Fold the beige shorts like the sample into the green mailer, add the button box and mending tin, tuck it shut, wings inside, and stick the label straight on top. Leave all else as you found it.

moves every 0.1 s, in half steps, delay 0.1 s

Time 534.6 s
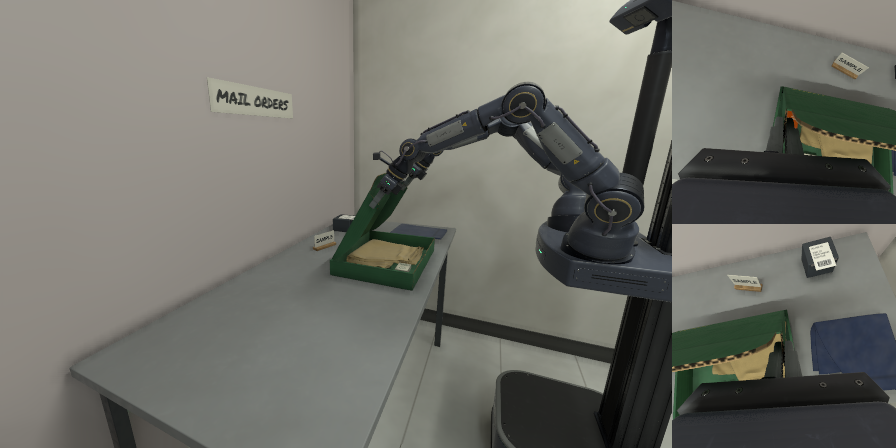C515 R576560607449582527553505585003e681488584 L531559517448582525535494593003e622481461

R498502492
hold
hold
Re492500494
Re487492480
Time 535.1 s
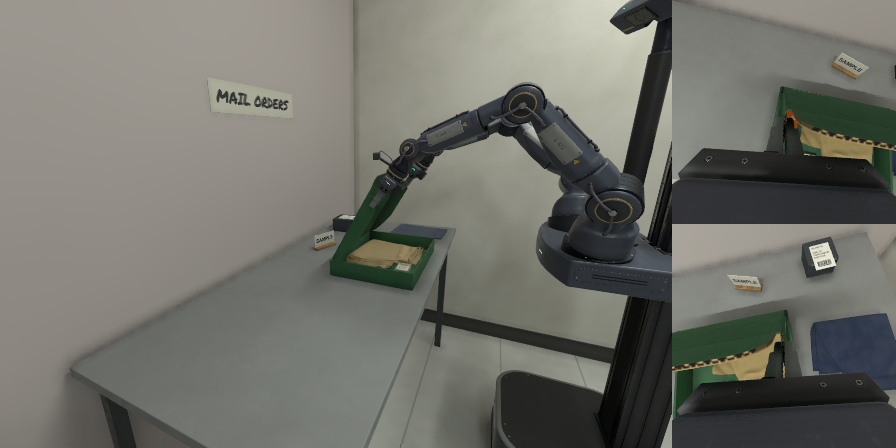C515 R576560607449582527553505585003e681488583 L531559517448582525535494593003e622481461

Re485486471
Re484486467
Re482488467
Re482490467
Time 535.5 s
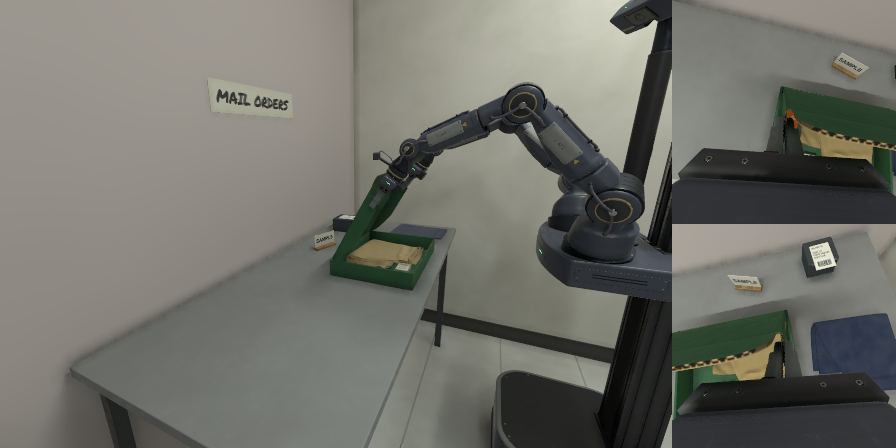C515 R576560607449582527553505585003e678484577 L531559517448582525535494593003e622481461

Re482492467
R500504492e485492471 L507502504500504500500
R504508489503498503500e491494479 L513508503500504502500
R507514486503496505500e499494488 L518514500503502505500
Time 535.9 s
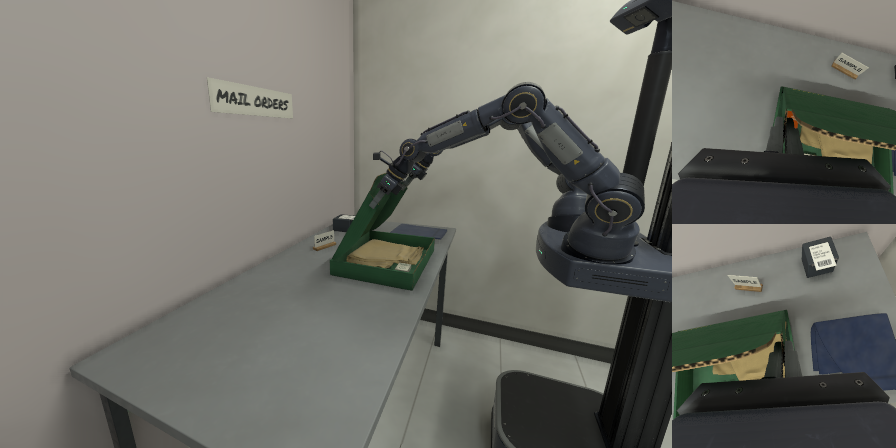C515 R576560607449582527553505585003e677482572 L531560516448581525536495593003e622481461

R510522483504496509500 L524520496504504507500
R514526480507496511500 L526526496504504509500
R517530477507496511500 L528528496504502509500
R517528477506496509500 L528528496504502509500
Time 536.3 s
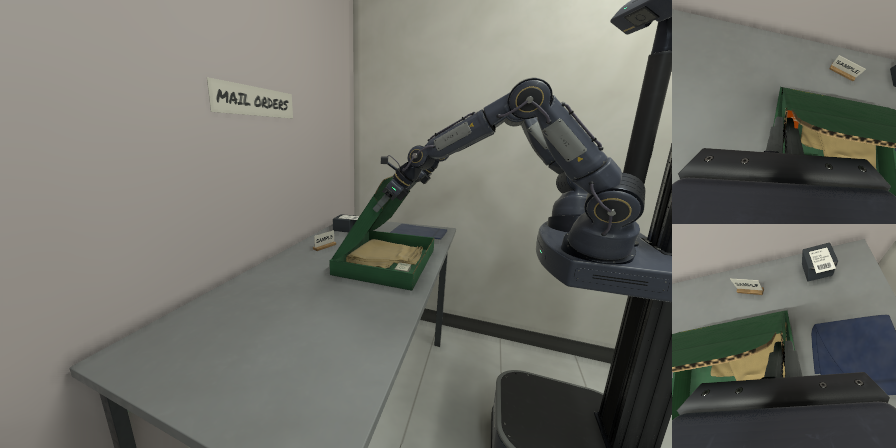C515 R579563606443576530552506585003e678479568 L534563515441576528537494593003e625478461

R515530478506496509500 L526530496504504509500
R515530478506496509500 L526530496504504509500
R515532478506496509500 L526532496504502509500
R516532480506496509500 L526532498504502509500
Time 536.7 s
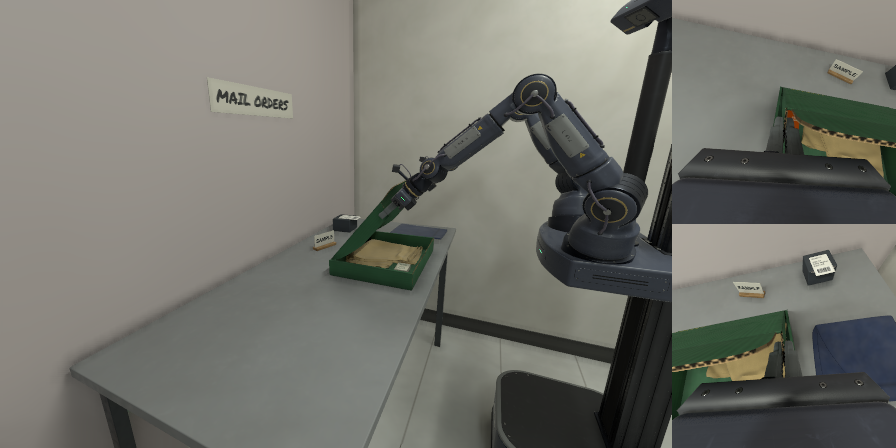C515 R585569603435568533551507586003e674476556 L539569512434568532538493592003e631476469

R516532480506496509500 L524532498502504510500
R514532480507496511500 L524532498502504510500
R512532481507496511500 L522532499504504509500
R512532481506496509500 L522530499504502509500
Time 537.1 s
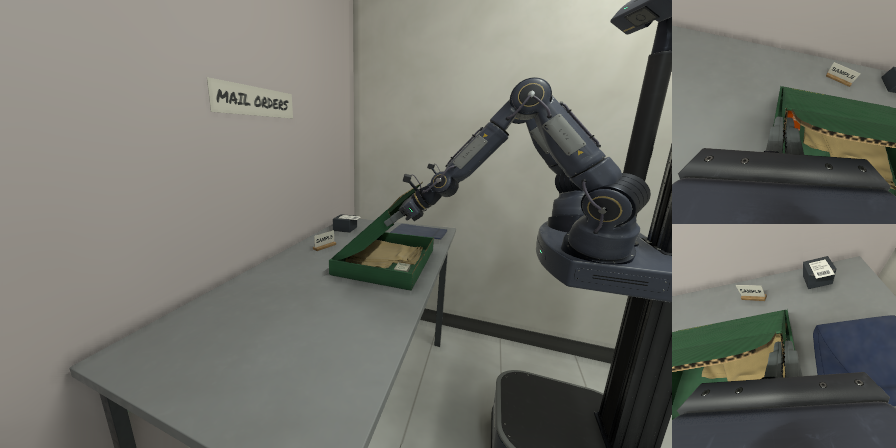C515 R588574601429561536550508586003e668479546 L543574510428561535538493592003e634478478

R512532481508496508500 L520532499502502510500
R510532483508496508500e458540462 L521532501502504510500
R510532483506496509500 L521532501502504510500
R509532484507496511500 L519532502502504510500
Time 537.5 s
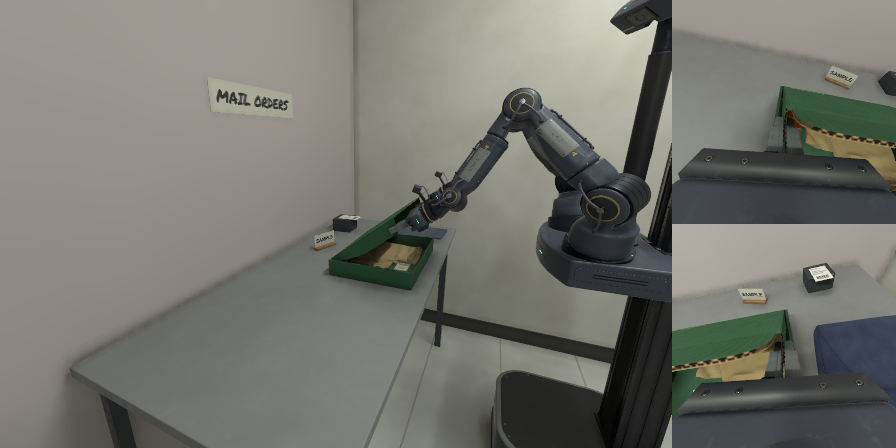C515 R592581599423551539549508587003e657488536 L547581508422551537539492592003e634486489

R509534484509496510500 L519534502503504512500e491542539
R509536484508496508500 L519534502503502512500e491546539
R507536484506496509500 L517534502502502510500e489546533
R507534484507496511500 L517534502504504509500e486548530
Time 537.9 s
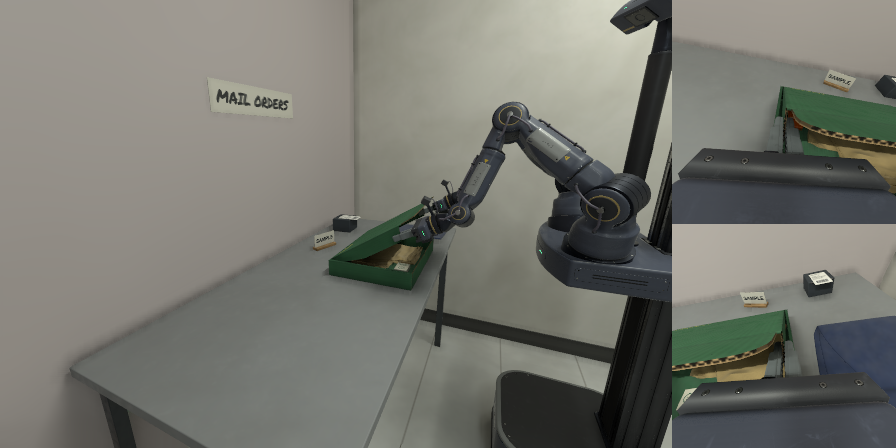C515 R595588598419541541548508587003e650498533 L550588506418541539540493591003e631495496

R507536486507498511500 L515534503504504509500e486550528
R505536486508498508500 L515534503502502510500e485550524
R505536486508496508500e478550509 L513536503502502510500
R503538487507496511500 L514536505503502512500
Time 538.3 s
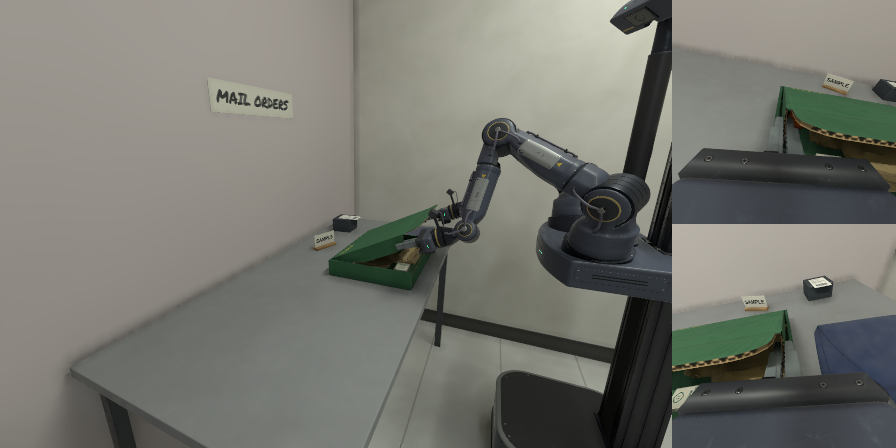C515 R597595597416531543548507588003e644510533 L552595505414531541541492591003e627507502

R503536487507496511500 L514536505503502512500
R501534487506496509500 L512534506502504510500
R499528488505498505500 L510528506501504506500
R499518488505498503500 L508518506501502504500
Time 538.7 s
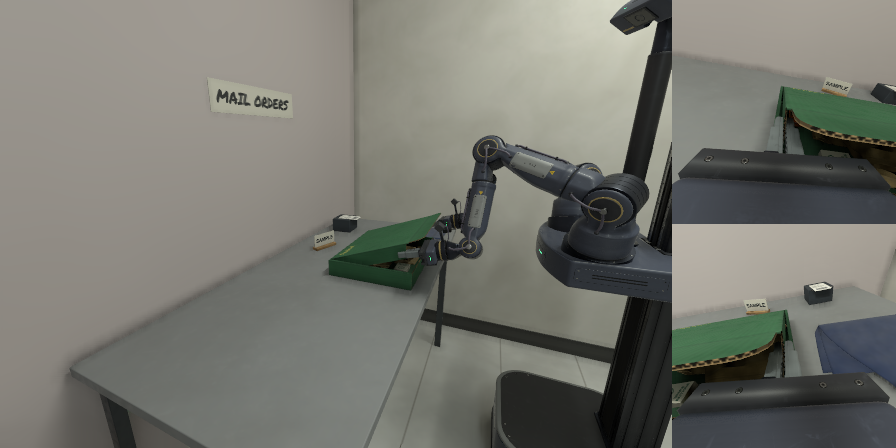C515 R599602596413521544547508588003e641520535 L554602505412521542542493590003e624518504

R498510490 L506510507
hold
R496502491
hold
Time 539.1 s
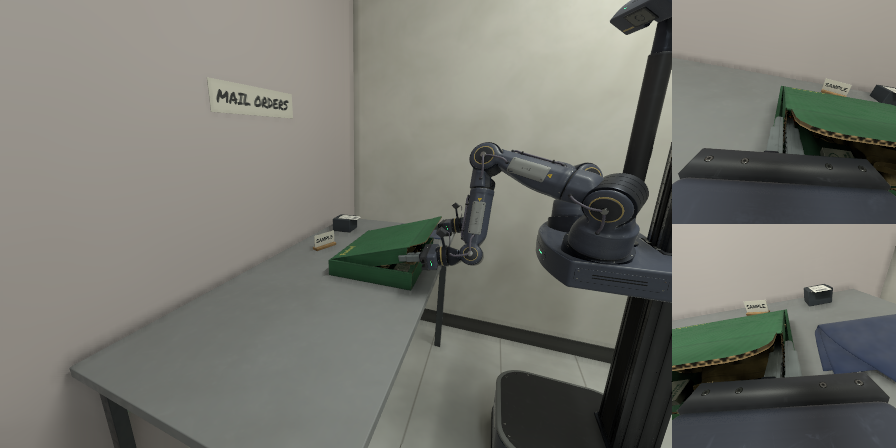C515 R599603596413519545547507588003e640522535 L554603504412519543542493590003e624520505

R496502491500496498540
R496502491500496498540
R496502491501498498540
R496502491501498498540
R496502493501498498540
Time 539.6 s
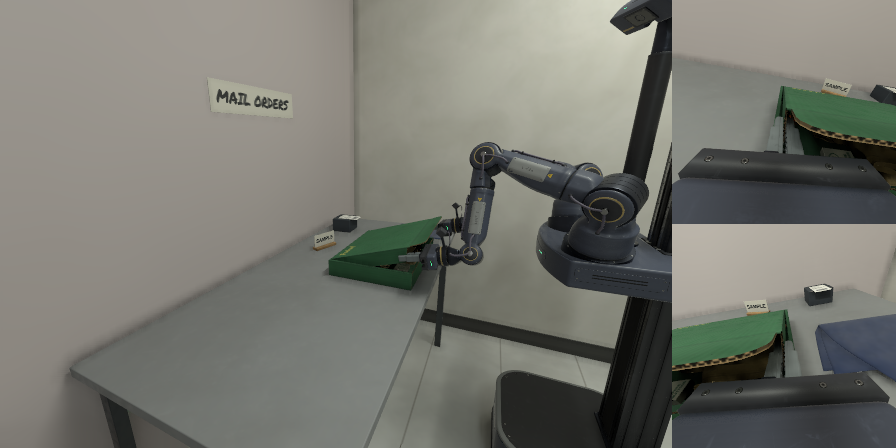C515 R599603595412520544546507588014e640522535 L554603505412519543542493590003e624520505

R499502496500498498540
R501500498500500500533
R502498500500500500500
hold
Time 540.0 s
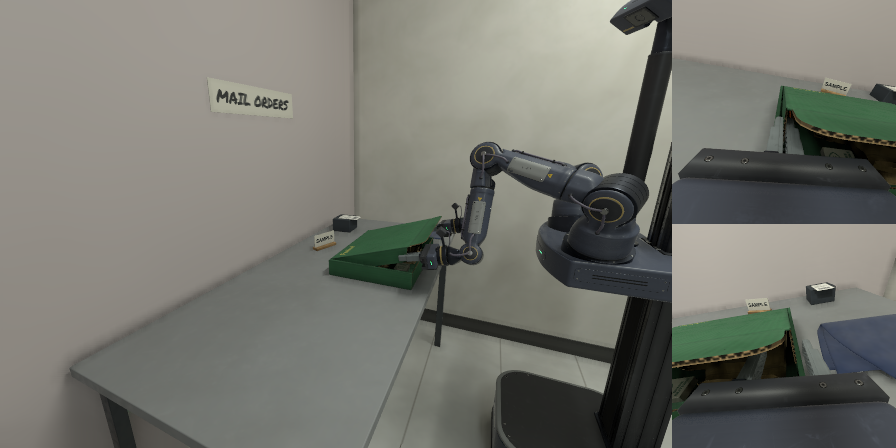C515 R598604595412520544546507589065e640522535 L554603505412520543542493590003e624520505

hold
hold
hold
R509496496
R533492484
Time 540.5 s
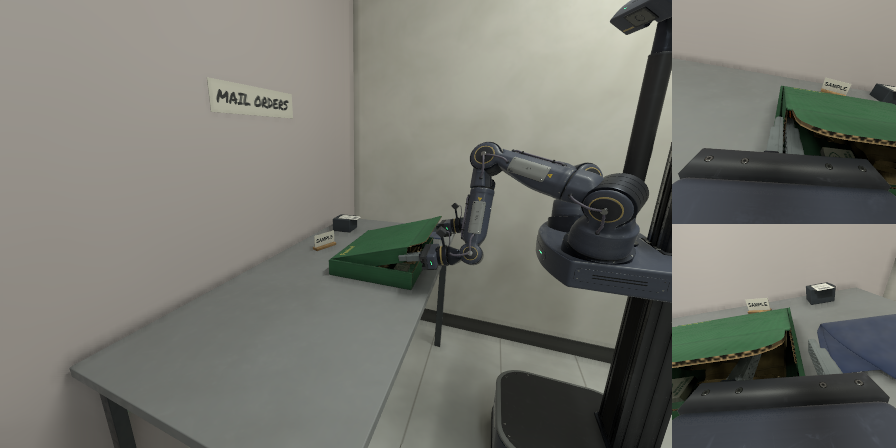C515 R599604594412520543546507589069e640522535 L554603505412520543542493590003e624520505

R552488478502498500500
R548486485510494500500e497512488
R534486498518490500500e494528491
R525490509524484498500e492540500
